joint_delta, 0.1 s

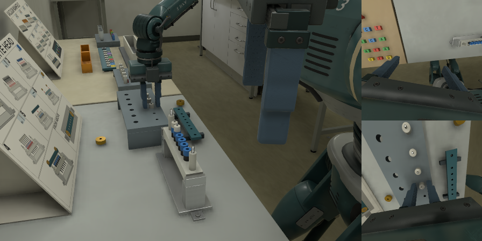R joints 109 41 -126 100 -79 66 -58, 470 -217 75, 0 0 -100, -94 -34 0, 26. L joints 19 119 11 122 131 -99 33, 273 351 341, 0 0 -100, 0 -100 0, 110. Torso joints 409. Base. Camera 325 633 458, 7 -89 -46, -100 -7 0

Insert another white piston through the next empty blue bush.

R501500500500501501505474
